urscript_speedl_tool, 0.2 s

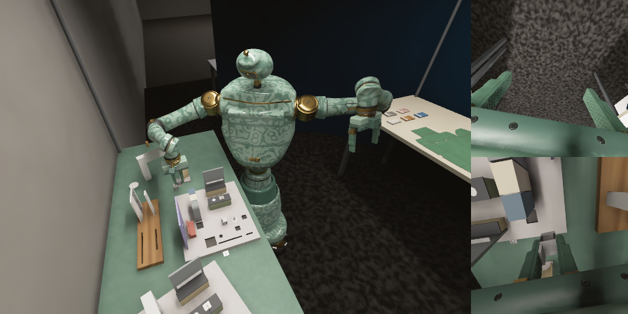R -301 746 786, 0 100 0, -92 0 -39, 21. L 479 541 740, 11 97 -23, 91 -1 42, 110. Base. Camera 908, -3 62 79, 100 5 0

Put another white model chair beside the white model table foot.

speedl(in_tool([0.183, -0.139, -0.064, -0.01, -0.02, 1.41]), a=5) # right
rq_move(229) # right
speedl(in_tool([0.000, 0.000, 0.000, 0.00, 0.00, 0.00]), a=5) # left
rq_move(0) # left
set_base([0.000, 0.000, 0.00])
